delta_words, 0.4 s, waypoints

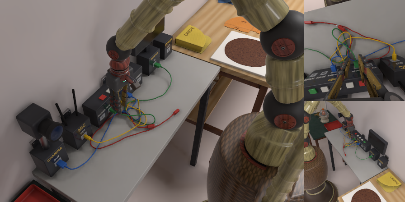R -123 821 798, -7 100 6, -66 0 -75, 28. Base. Camera 910, 0 71 71, 100 0 0

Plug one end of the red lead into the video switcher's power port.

R right 28 up 5 near 10 cw 31 B500500500
